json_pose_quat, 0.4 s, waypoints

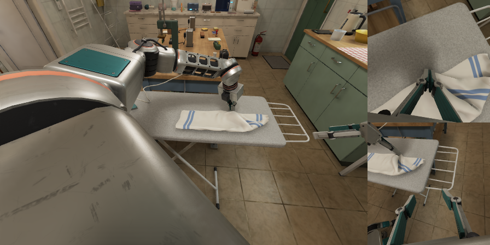R 740 26 1009, 22 61 -77, 94 -34 -1, 72. L 715 405 900, 38 0 -93, 11 -99 4, 2. Camera 93 63 1431, 46 55 -69, 77 -64 0
{"right": {"position": [0.740, 0.026, 1.009], "rotation": [0.198, -0.770, -0.539, -0.279], "gripper": 0.072}, "left": {"position": [0.715, 0.405, 0.900], "rotation": [0.009, 0.980, 0.057, 0.191], "gripper": 0.002}}

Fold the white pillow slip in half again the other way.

{"left": {"position": [0.720, 0.387, 0.934], "rotation": [-0.005, 0.978, 0.040, 0.206], "gripper": 0.000}}
